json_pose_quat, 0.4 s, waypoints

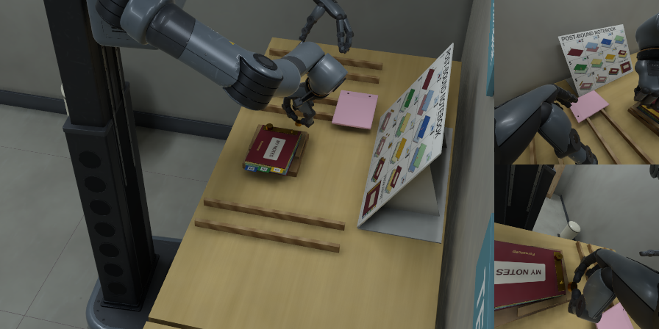R 403 59 70, 7 1 -100, -68 73 -5, 4, tips 17 30 108, 25 57 109, 6 45 65, -13 42 58. L 436 299 158, -17 -45 -88, -96 27 5, 96, tips 17 12 122, 29 -105 124, 6 -107 125, -18 -107 121. Base. Camera 551 -1443 1288, -14 73 -67, 98 17 -2
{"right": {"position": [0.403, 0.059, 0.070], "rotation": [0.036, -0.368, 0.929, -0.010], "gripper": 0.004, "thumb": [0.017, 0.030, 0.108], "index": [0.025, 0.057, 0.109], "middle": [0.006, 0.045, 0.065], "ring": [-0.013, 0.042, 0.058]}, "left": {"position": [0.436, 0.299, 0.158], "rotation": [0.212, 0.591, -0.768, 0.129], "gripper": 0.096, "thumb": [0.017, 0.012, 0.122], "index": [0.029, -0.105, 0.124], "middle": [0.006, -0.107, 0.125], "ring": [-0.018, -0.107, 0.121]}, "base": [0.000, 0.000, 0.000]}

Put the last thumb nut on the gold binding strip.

{"right": {"position": [0.390, 0.053, 0.066], "rotation": [0.137, -0.364, 0.921, -0.027], "gripper": 0.000, "thumb": [0.018, 0.033, 0.107], "index": [0.024, 0.053, 0.107], "middle": [0.006, 0.045, 0.066]}, "left": {"position": [0.435, 0.299, 0.158], "rotation": [0.210, 0.592, -0.768, 0.127], "thumb": [0.017, 0.013, 0.122], "middle": [0.006, -0.107, 0.124]}}
